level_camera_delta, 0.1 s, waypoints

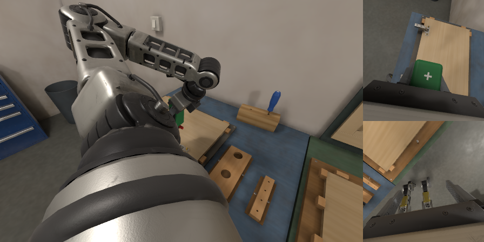R 363 257 -138, 0 100 0, 31 0 -95, 110. L -26 308 436, -44 82 36, 64 0 77, 42. Base. Head 72 39. Camera 1306, 0 63 78, 100 0 0

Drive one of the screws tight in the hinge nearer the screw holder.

R500500501500500500500 L500505501500500500490 B500500500 E499500
